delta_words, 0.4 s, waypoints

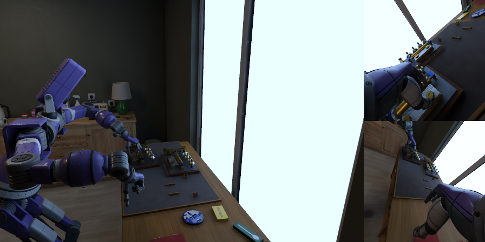R -197 543 808, 0 100 0, 31 0 95, 47, tips 15 4 124, 15 89 126, 7 43 74, -10 40 66. L -338 640 1473, 0 100 0, -100 0 -7, 36, tips 15 -21 125, 24 -73 126, 6 -72 125, -10 -40 66. Base. Camera 748, 0 27 96, 100 0 0

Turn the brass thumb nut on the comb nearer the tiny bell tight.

R right 0 close 1t500501500i500500500m500500500r500500500 L right 1 down 24 away 1 close 1t500500500m501499500r500499499
